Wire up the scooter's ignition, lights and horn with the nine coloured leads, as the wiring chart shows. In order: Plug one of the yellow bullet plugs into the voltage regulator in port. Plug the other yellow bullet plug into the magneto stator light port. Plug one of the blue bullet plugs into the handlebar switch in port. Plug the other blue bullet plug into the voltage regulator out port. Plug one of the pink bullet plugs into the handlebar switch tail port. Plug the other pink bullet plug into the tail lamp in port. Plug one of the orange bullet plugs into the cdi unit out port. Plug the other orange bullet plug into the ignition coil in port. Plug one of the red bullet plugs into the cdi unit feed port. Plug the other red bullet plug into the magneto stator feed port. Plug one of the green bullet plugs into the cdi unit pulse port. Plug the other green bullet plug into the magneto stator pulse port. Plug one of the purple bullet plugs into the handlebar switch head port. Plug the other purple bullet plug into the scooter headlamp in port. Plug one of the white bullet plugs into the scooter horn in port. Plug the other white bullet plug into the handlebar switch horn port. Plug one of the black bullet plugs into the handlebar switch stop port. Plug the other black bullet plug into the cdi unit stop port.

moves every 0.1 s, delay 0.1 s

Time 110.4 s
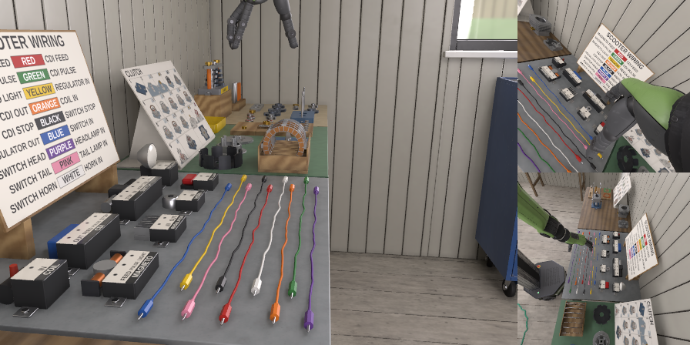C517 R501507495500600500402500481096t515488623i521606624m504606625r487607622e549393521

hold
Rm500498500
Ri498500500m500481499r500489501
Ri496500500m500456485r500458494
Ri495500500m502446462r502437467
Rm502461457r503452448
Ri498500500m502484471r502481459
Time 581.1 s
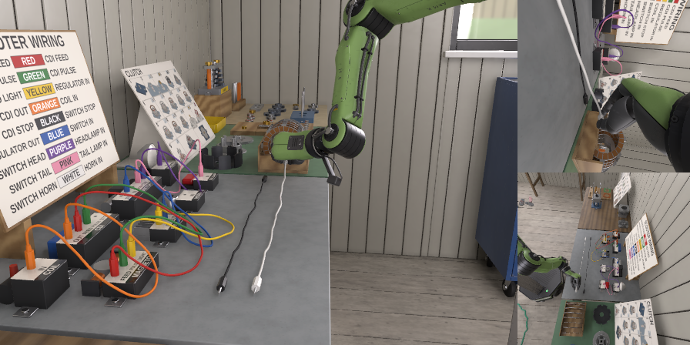C517 R514577533497548588401484505001t514535625i516558626m506545564r490543557e558494525

R475477479503496507500
R471474475502497510500
R467472473500499512500
R465472473497500514500
R463474473493500514500
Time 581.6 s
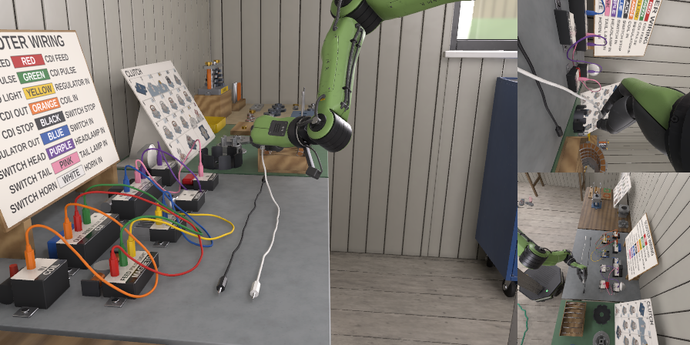C517 R498564521486545588405468501001t514535625i516558626m506545565r490543558e550491519

R463478473490500514500
R463482474488499513500
R465487476486498511500t501509497i502491497
R467492478485496509500t501511496i502489496m500500499r500500499
R468496480484495508500t501512496i502488496m500500498
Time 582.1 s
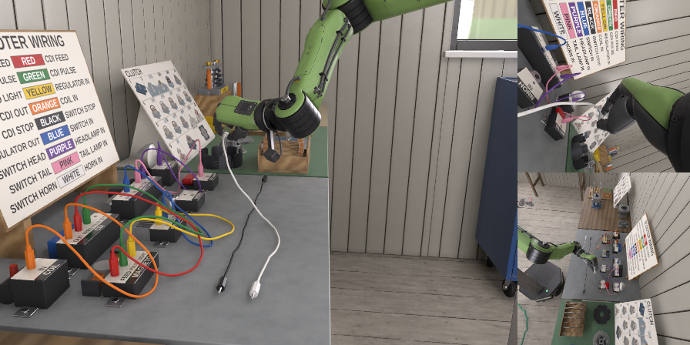C517 R478555506473558577415448510001t514535624i516557626m506545565r490543558e545490513

R469499482484493507500t502513496i502487496r500500498
R471501483484492506500t502515495i502486495
R472504483484491504500t502516495i502484494m500500499
R472505485484490502500
R473506487485489500500t502515495
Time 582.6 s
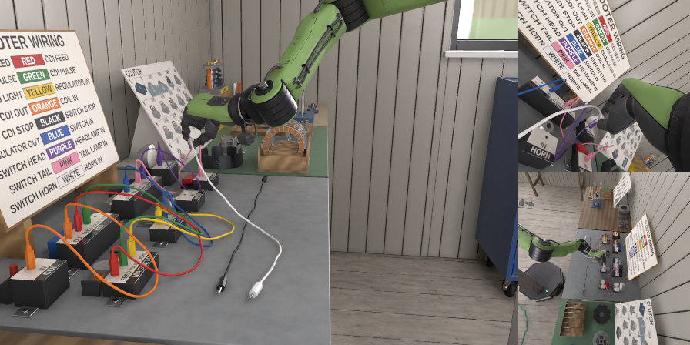C517 R462556496458574552418444515000t513535624i516557626m507545563r490543556e543489511

R475507489486488499500r500501500
R477507491487487497500
R480507494489487495500
R483507496490487494500
R486506497490488492500
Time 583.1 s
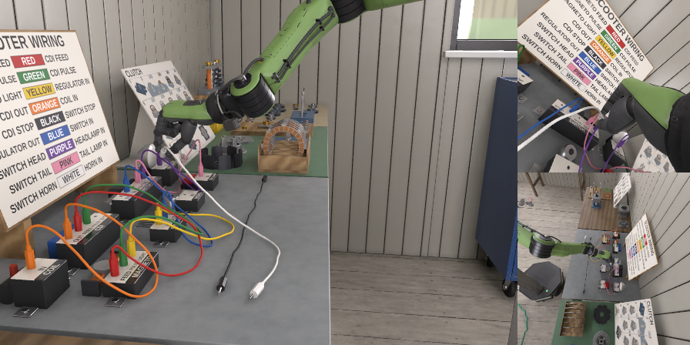C517 R449560490455586524413452509000t513535624i516557626m507545563r490544556e540484509

R489506498491489491500
R492505499491490491500
R495505501490491490500t502513496i502487496
R499504502489492490500t502512496i502489496
R502503502488493489500t501508498i501493498
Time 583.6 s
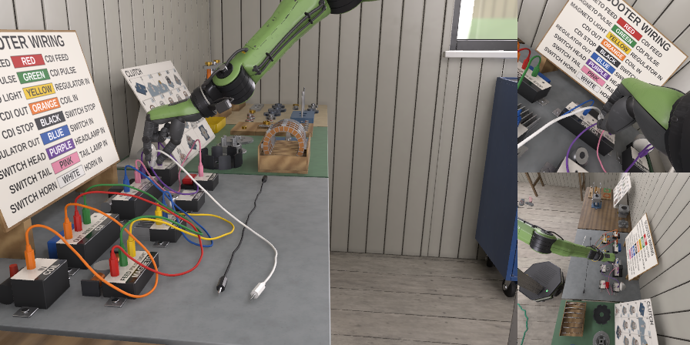C517 R445564489468595500405468498001t513535624i516557626m507545563r490544556e538479506

R505502503486494489500m500500501r500499501
R508501504485496489500
R511500504485497489500m500500501r500499501
R512499505485498490500
R513499506485500491500
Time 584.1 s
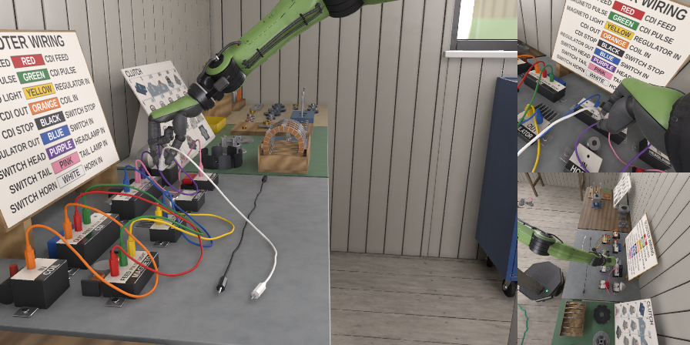C517 R449564490488596473401487496001t513535624i516558627m507545564r490542557e539481507

R515500507484501491500
R516501508484503491500t503508498i502489497m500500501r500500501
R515506507486505493500
R513511505489506495500
R508517503494507498500
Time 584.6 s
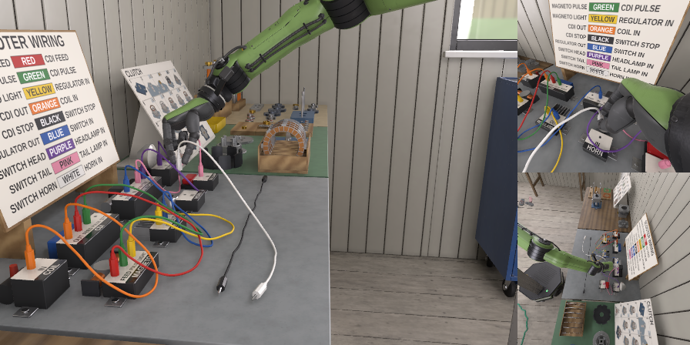C517 R457566493500585448400502503001t514535625i516557627m507545565r490542558e543487511

R504519501498508500500
R502517499500508501500
R502512499501506501500
R502506500501503501500
hold
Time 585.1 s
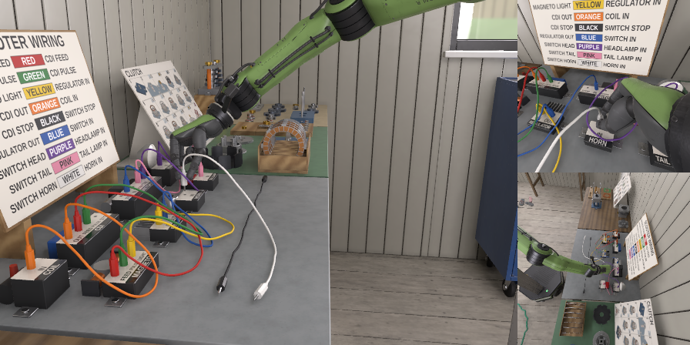C517 R459574493494584446401502515001t515535625i516557627m507545565r490542558e546493514

R500500500
hold
hold
hold
hold
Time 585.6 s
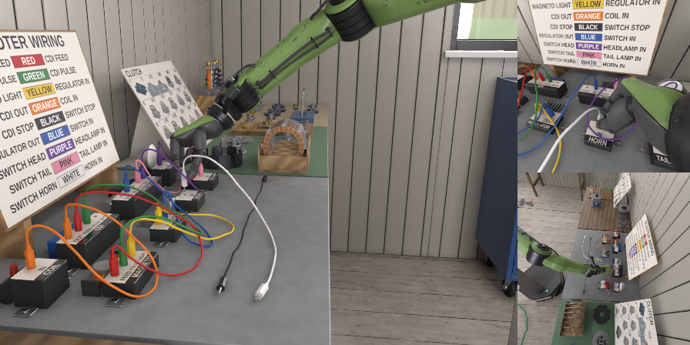C517 R459574493493584446401502515001t515535625i516557627m507545565r490542558e546493514

hold
hold
hold
R501502500499501501500
R501504501498502502500
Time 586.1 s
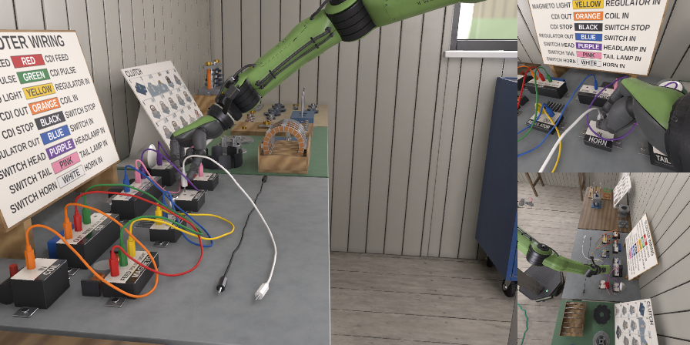C517 R459574493493584446401502515001t515535625i516557627m507545565r490542558e546493514

R501505501
R501504500499502501500
R501503499500502500500
R500501499
hold
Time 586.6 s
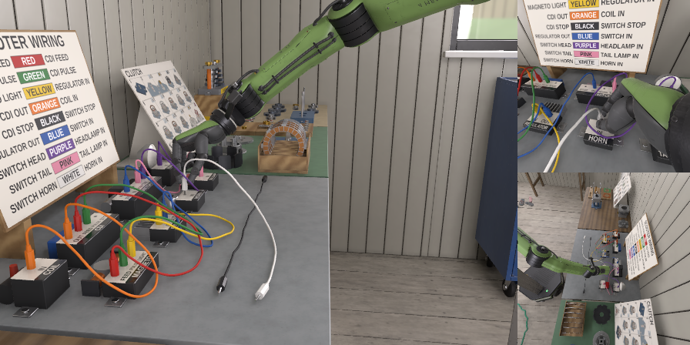C517 R459576493490583445402500519001t515535625i516557627m507545565r490542558e548496514

hold
hold
hold
hold
R500503500500502500500t501512497i501488496r500500499
R500505500500504501500i502487495m500500499
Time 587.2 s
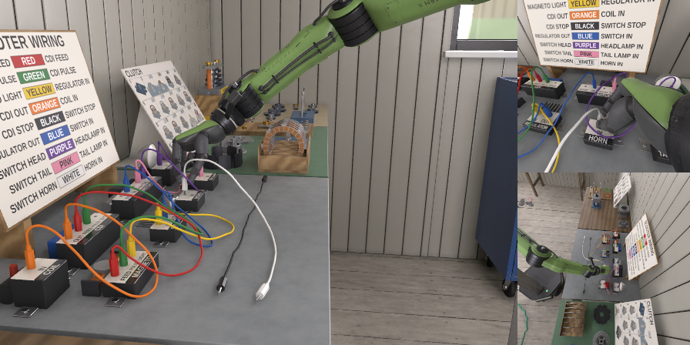C517 R459576493490583445402500519001t515535625i516557627m507545565r490542558e548496514

R501506500500504500500t501513496i502486495m500500498r500501498
R501507500500503500500t501516494i503485494
R500505501t501519493i503483493
R499501500t501520492i503481492
R500500500t502522492i504479491
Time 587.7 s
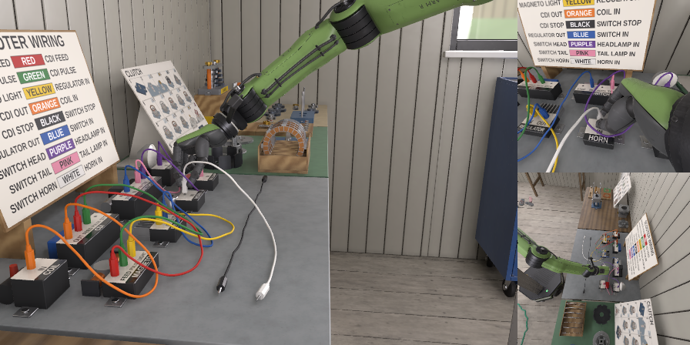C517 R459578493486582445403499524001t515535625i516556626m507545563r490543556e549497515

Rt502524491i505477490
Rt501522492i504479491
Rt502524491i505477490
Rt501517494i503483493m500500499
Rt500511497i502489497
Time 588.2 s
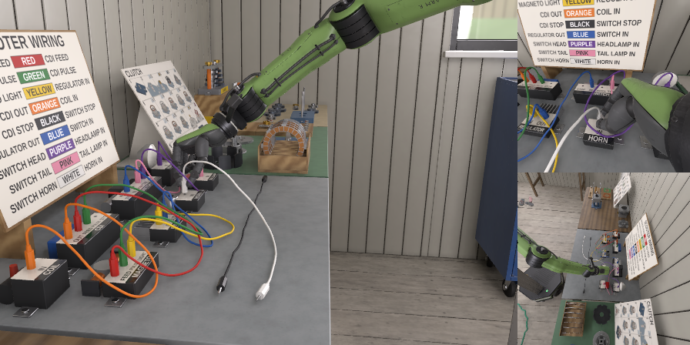C517 R459578493486583445403500524000t515535625i516556626m507545563r490543556e548497514

Rt500504499i501496499m499500500
Rt500499500i500501500m500500501
Rt500498500i500502500
Rt500497500i499503500
Rt500496499i499504499
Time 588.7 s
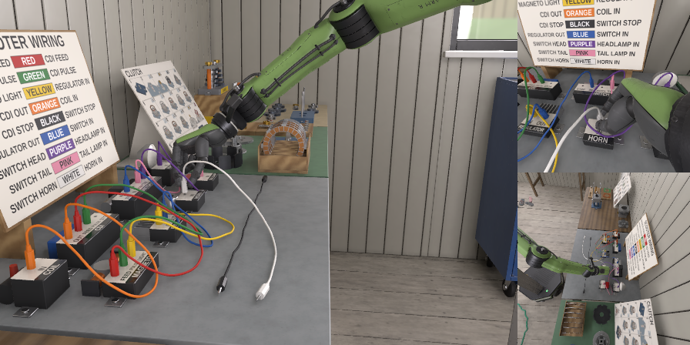C517 R459578493486583445403500524004t515532625i516558626m507545563r490543556e548497514

Ri499505499m500500503r500498504
Rt500499500m500499506r500499505
Rt500501500i500502500m500499504r500499505
Rm500498505r500499505
Rm500499504r500499505
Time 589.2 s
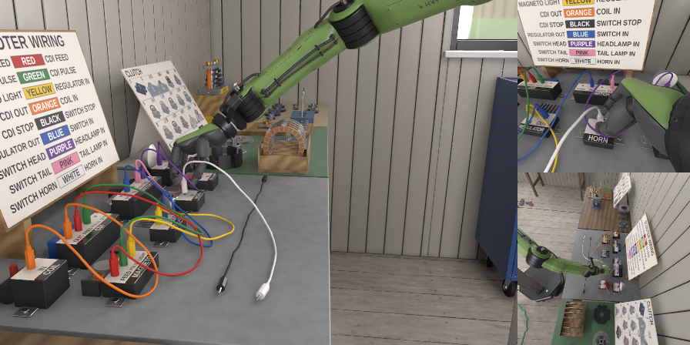C517 R459578493486583445403500524008t515530624i515563626m507544569r490542561e548497515

hold
Rm499500502r500499502
Rm499500502
R500499499500499500500m500501502
R500498498t500503500i500495500
Rt500504500
Rt500504500i500494500
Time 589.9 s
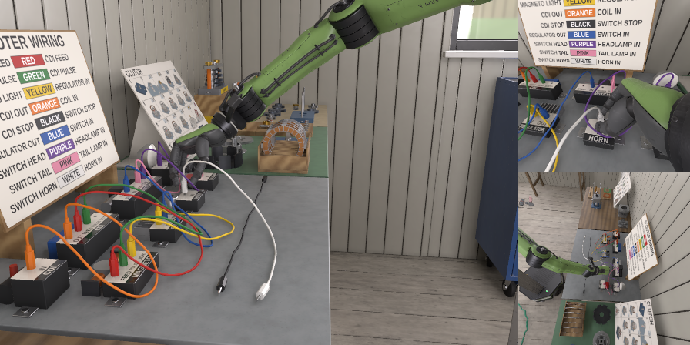C517 R459578493487583445403500523006t515531624i515562626m506543574r490540566e548497514

Rt500504500i501494500
Rt500501500i500498500
Rt501513496i502487495m500500498r500501498
Rt503525489i505475487m500500497r500500497
Rt504534483i507468481m500500497r500500497
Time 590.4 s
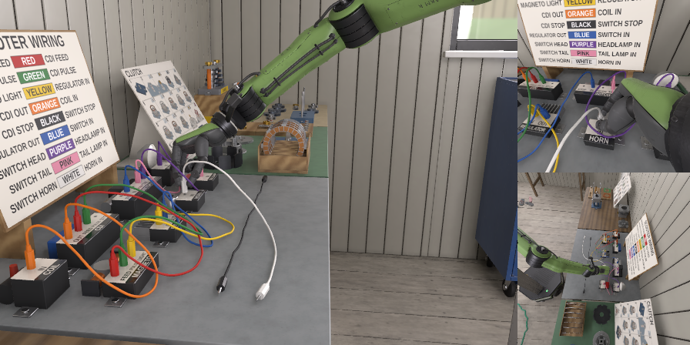C517 R459577493487583445403500523001t515534625i516557626m507544574r490540566e548497514

Rm500500497r500500497
R502502500500501500500m500500497r500500497
R502504500m500500497r500500497
R503506500500502500500i507468482m500500497r500500497
R503508501
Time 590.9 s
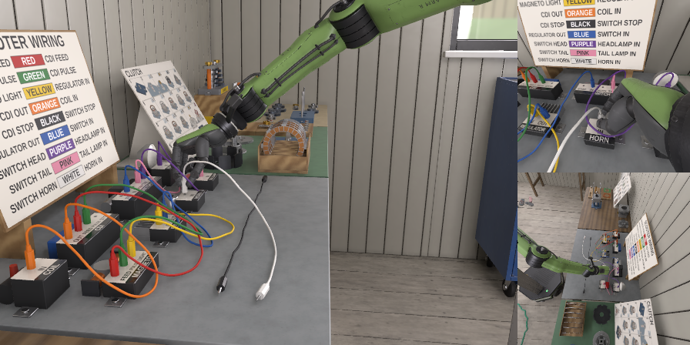C517 R459578493486582445403500524000t515536624i516556625m507544569r490540560e548497514

R504511501500503499500m500500497r500501497
R504513501500505499500
R504513500500505499500t504531485m500500497
R504511500500503499500r500501499
R504511500500502499500
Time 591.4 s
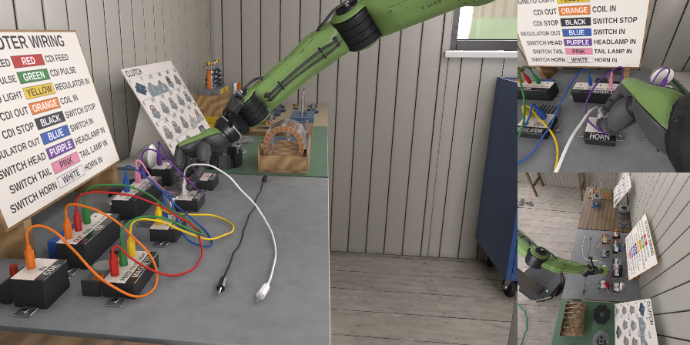C517 R459580493482582446405499530000t516536623i516556625m507544565r490541557e549498515

Rm500501499r500502499
hold
hold
R501504500500498498500
R499498500500496498500
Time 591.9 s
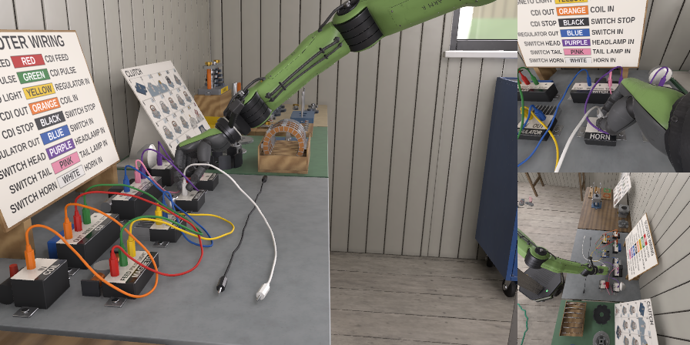C517 R459580493481582446405499531000t516536623i516557625m507545563r490543555e549499515

R498498500500496499500
R499498500501497500500t503525489i505475488
Rt501509497i501491497
R500498500t501500500i500501500
Rt501498500i500502500
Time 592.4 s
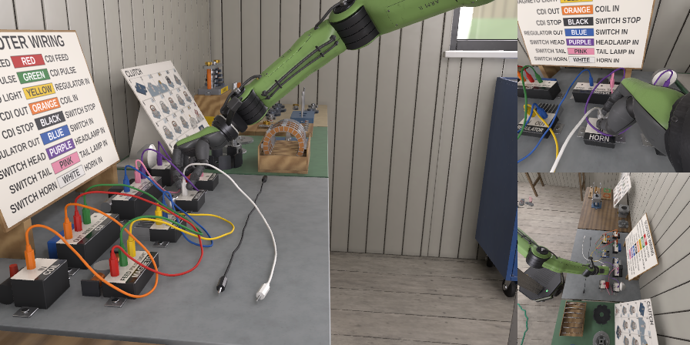C517 R459579493485583446403500526001t515535624i516557625m507545563r490543555e548497515

Rt501498500i500503500
Rt501498500i500503500
hold
Ri500502500m500500501
R501499500i499502500m500501503r500498505
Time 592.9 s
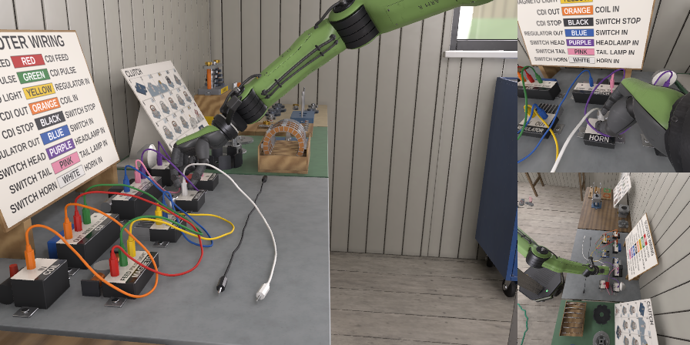C517 R459579493485583446403500526006t516531624i516561625m507545563r490543555e548497515

R501496503499498499500t499499500m500499506r500499505
R502491507499496497500m500497506r500499505
R502486511499494496500m499499506r500499505
R502480512498492495500m499500505r500499505
R501473509497490495500m500500502r500499504
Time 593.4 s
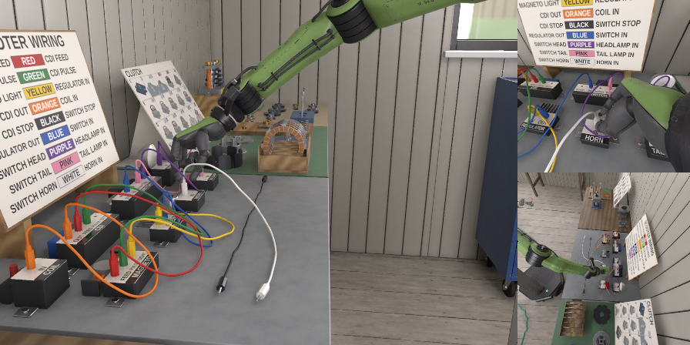C517 R460574496493582444402505519007t515531624i515563625m506543571r490541563e547494514

R500468502496488496500m500500502
R499469485494487498500
R499473468492486500500
R499477457491487502500
R500480453490488503500
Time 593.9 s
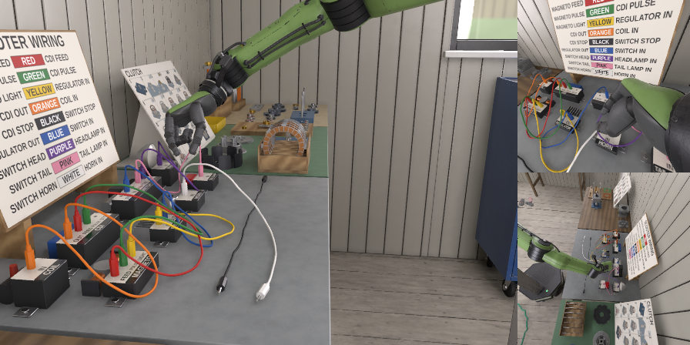C517 R460559489510576436400509496007t515531624i515563625m506543574r490540566e543488511

R500481452490489504500
R501481453491490504500
R502481453491491504500
R503482453492492504500
R503482453492493505500
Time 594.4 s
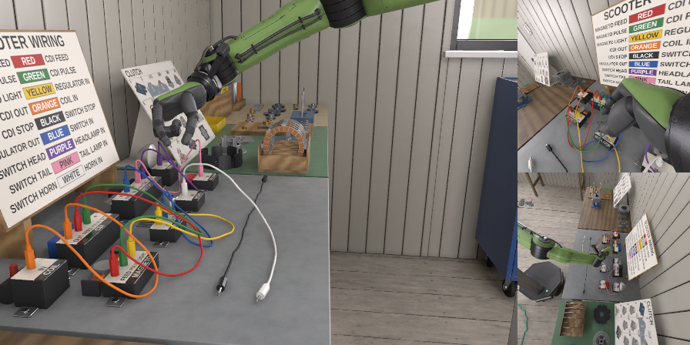C517 R461548463518566427403500476007t515531624i515563625m506543574r490540566e541487509

R504480453492494505500
R504480453493495505500
R505480453494496505500
R506479453494497505500
R507479454494498506500
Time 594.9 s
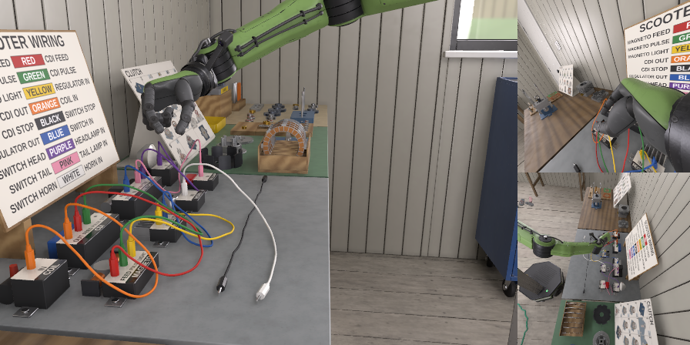C517 R463538437519558421406488468007t515531624i515563625m506543574r490540566e539486507

R508478456495499506500
R508479458496501505500
R508480462496502505500
R508482468497502505500
R508484474497503504500
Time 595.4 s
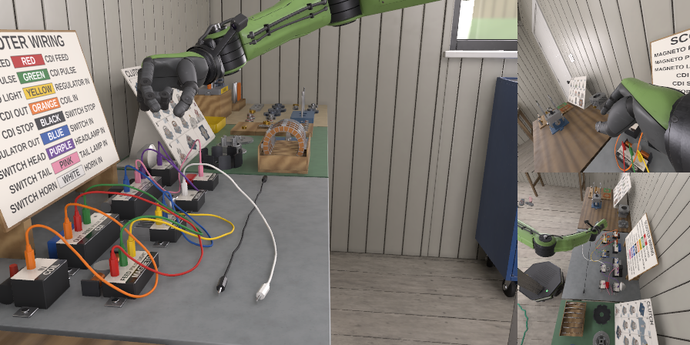C517 R468526415513553416408476470007t515531624i515563625m506543574r490540566e538486505

R507486480498503503500
R505493489
hold
hold
R499500500
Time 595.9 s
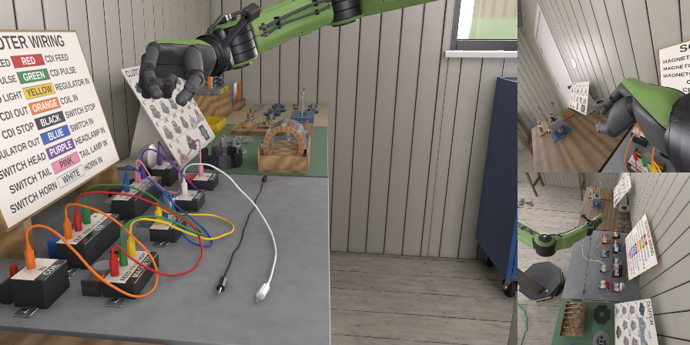C517 R470522408509552415408472473007t515531624i515563625m506543574r490540566e538486505

hold
hold
Ri500501500
Rt500495501i499507501
Rt500483503i499520502
Rt500469501i499533500
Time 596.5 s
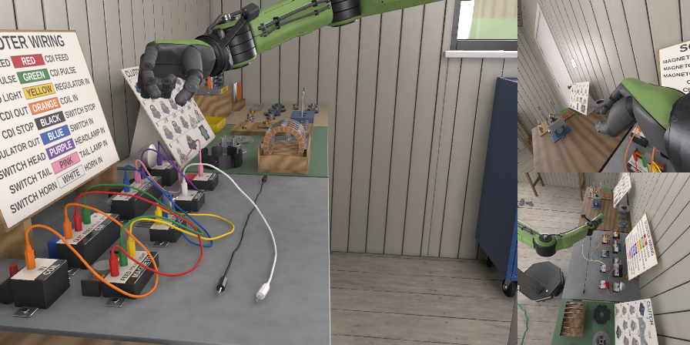C517 R470522408509552415408472473010t515529624i515565626m506543574r490540566e538487505

Rt500467498i500531497
Rt500475496i501521496
hold
hold
hold
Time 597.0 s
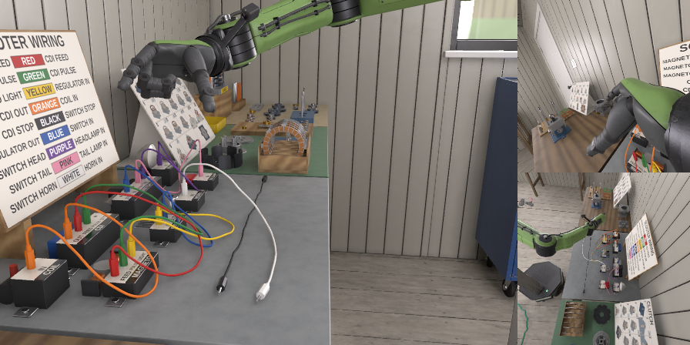C517 R470522408509552415408472473069t515490623i515605624m506543574r490540566e538487505

hold
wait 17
B507500500
B519500500
R499501498500500500500 B527500500
B525500500
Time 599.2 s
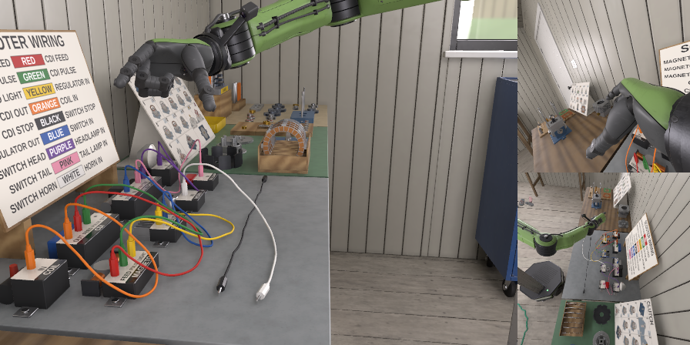C517 R469521406509551415408472473071t515488623i515605624m506543574r490540566e536487502

B514500500
hold
hold
hold
hold
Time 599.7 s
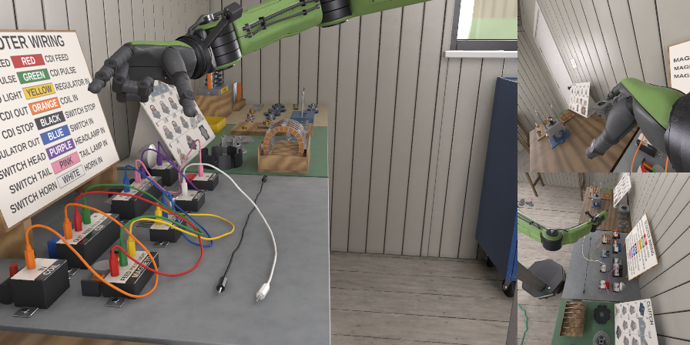C517 R464521400509551415408472473071t515488623i515605624m506543574r490540566e532487497

hold
hold
hold
hold
hold
